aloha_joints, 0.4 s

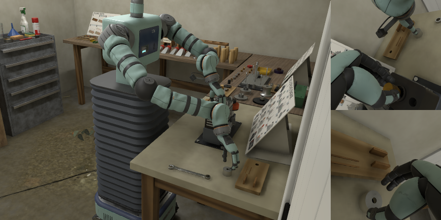R joints 55 37 -59 60 51 -79 105, 618 -301 48, 0 0 -100, 76 -65 0, 44, tips 13 11 104, 18 68 105, 3 67 105. L joints 65 14 -61 89 60 -92 82, 483 -95 173, -1 0 -100, -91 42 1, 12, tips 13 -25 104, 17 -48 105, 3 -52 105. Torso joints 321. Base. Camera 826 -1275 694, -41 82 -41, 89 46 3
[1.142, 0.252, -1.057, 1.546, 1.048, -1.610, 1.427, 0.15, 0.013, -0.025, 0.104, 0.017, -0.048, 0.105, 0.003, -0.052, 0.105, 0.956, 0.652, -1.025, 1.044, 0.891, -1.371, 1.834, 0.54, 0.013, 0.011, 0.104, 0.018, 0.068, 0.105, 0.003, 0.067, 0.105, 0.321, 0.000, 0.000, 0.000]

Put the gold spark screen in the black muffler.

[1.118, 0.244, -1.074, 1.524, 1.006, -1.567, 1.410, 0.00, 0.012, -0.031, 0.102, 0.017, -0.047, 0.104, 0.004, -0.047, 0.103, 0.956, 0.652, -1.025, 1.044, 0.891, -1.371, 1.834, 0.54, 0.013, 0.011, 0.104, 0.018, 0.068, 0.105, 0.003, 0.068, 0.105, 0.321, 0.000, 0.000, 0.000]
